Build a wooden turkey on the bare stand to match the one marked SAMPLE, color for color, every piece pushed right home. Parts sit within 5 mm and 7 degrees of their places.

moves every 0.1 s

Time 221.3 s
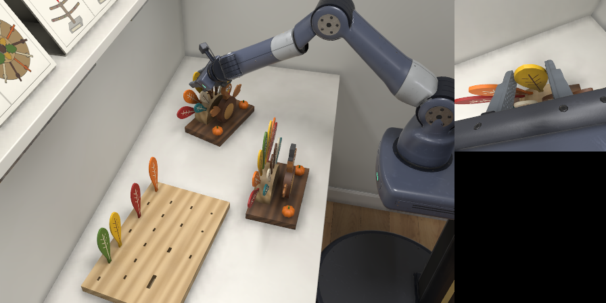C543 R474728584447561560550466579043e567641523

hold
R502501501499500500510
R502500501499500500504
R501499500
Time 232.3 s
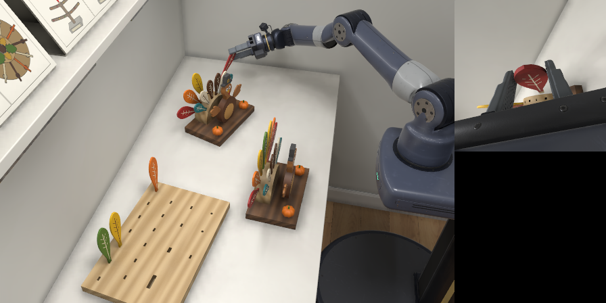C543 R505736636405532495524580555043e595677574

R505516497490503500500
R503507498495502500500
hold
hold
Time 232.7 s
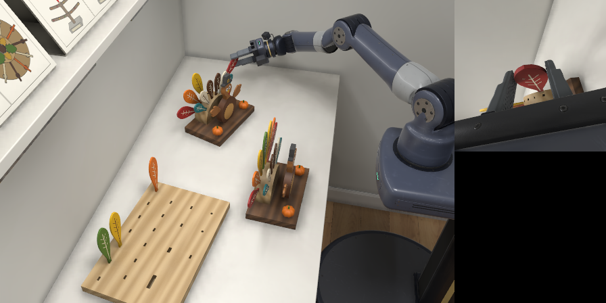C543 R507742636405531495526587542043e596680575

R500499499
R500500498
R499502493500499499500
R498503489
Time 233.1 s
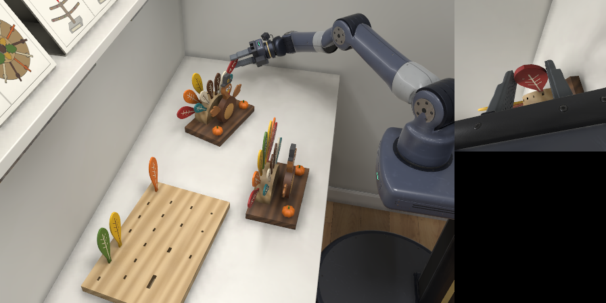C543 R506743634405532494527586543043e595680574

R497504490
R497503492
R497503492
R497502493
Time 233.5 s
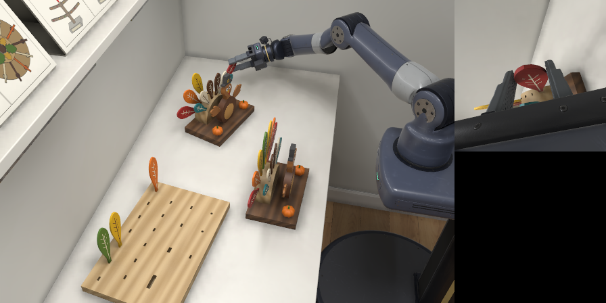C543 R505745631405532494527586543043e594678573

R498501496
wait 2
R501499499
hold
R499501495
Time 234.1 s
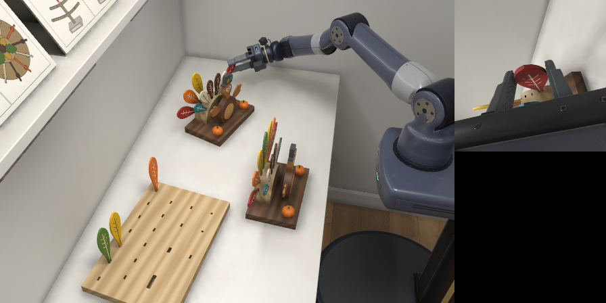C543 R504746630405532494527586543043e593678573

R496503492
R495504492
R496503493
R498502495
